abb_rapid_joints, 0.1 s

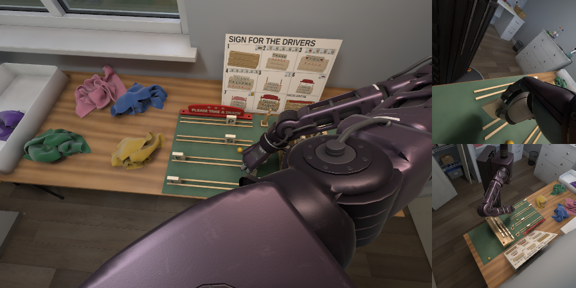R joints 56 93 -110 135 -101 32 124, 193 -240 98, 0 -10 -99, 2 99 -10, 8, tips 13 31 104, 18 52 104, 3 52 102, -8 34 55, -18 33 50. Torso joints 736. Base. Head -32 64. Camera 103 -37 656, 37 -23 -90, -53 -85 0
MoveAbsJ [56.5,92.9,-109.5,135.3,-100.8,31.6,123.8], vmax, fine, tool0;
g_MoveTo 8.0;
Set_thumb [12.7,31.4,104.0];
Set_index [18.1,52.3,103.7];
Set_middle [2.7,51.6,102.5];
Set_ring [-8.1,34.1,55.2];
Set_little [-17.7,32.9,49.7];
Set_torso [736.1];
Set_base [0.0,0.0,0.0];
Set_head [-32.0,63.9];

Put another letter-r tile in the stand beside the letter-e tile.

MoveAbsJ [60.8,109.8,-123.3,140.3,-123.0,22.4,142.6], vmax, fine, tool0;
g_MoveTo 0.0;
Set_thumb [13.1,39.4,101.2];
Set_index [17.9,48.6,102.6];
Set_middle [3.1,47.8,100.8];
Set_little [-17.2,32.9,49.2];
Set_torso [735.2];
Set_base [0.0,0.1,0.0];
